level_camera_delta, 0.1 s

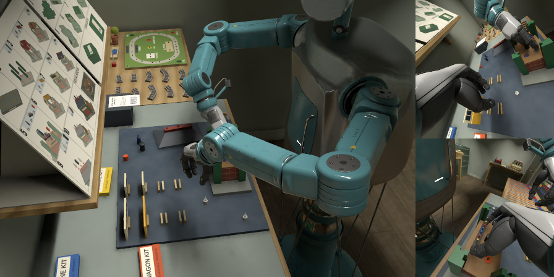R 72 809 1055, 40 91 6, 15 0 -99, 42, tips 15 7 125, 15 83 125, 6 45 63. L -31 752 848, -4 100 5, 62 6 -78, 25, tips 15 -27 124, 22 -67 125, 5 -67 126. Base. Camera 915, 0 60 80, 100 1 0

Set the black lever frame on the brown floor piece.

R500502498500500500485t501517499i502484498m500500501 L500500500500500500501t500500500i500500500m500500500
